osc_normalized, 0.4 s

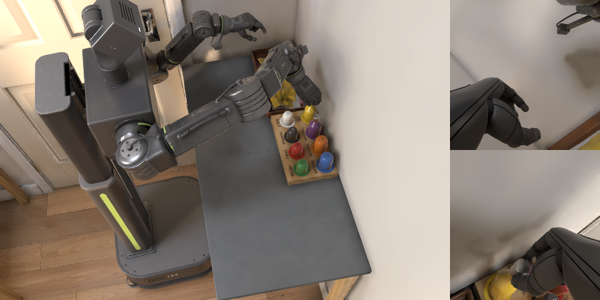R 618 1 127, 19 7 -98, 45 -89 2, 9, tips 13 23 104, 13 52 106, 6 38 53, -8 35 47, -18 35 42. L 508 268 196, 62 -2 -79, -79 3 -62, 17, tips 12 -19 105, 13 -61 106, 5 -36 62, -8 -34 55, -18 -33 50. Base. Camera 216 -834 1311, 6 52 -85, 97 -22 -6

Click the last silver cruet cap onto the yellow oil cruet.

[-0.001, 0.000, -0.023, 0.000, 0.000, 0.000, 1.00, 0.000, 0.000, 0.000, 0.000, 0.000, 0.000, 0.000, 0.000, 0.000, 0.000, 0.000, 0.000, 0.000, 0.000, 0.000, 0.000, 0.000, 0.000, 0.000, 0.000, 0.000, 0.57, 0.000, 0.000, 0.000, 0.000, 0.000, 0.000, 0.000, 0.000, 0.000, 0.000, 0.000, 0.000, 0.000, 0.000, 0.000, 0.000, 0.000, 0.000]
